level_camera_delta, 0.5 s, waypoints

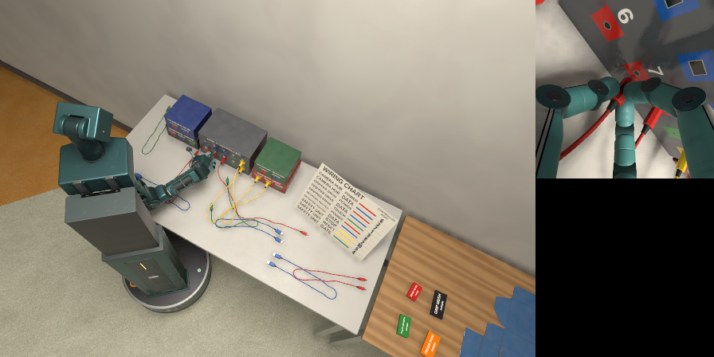R -173 1590 947, 38 62 68, 91 -39 -15, 8, tips 0 -14 152, 7 4 149, -12 7 152. Base. Camera 2449, 7 88 47, 100 -8 0

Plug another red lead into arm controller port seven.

R505500509501501499492t499508497i499499499m509491494 B500500500
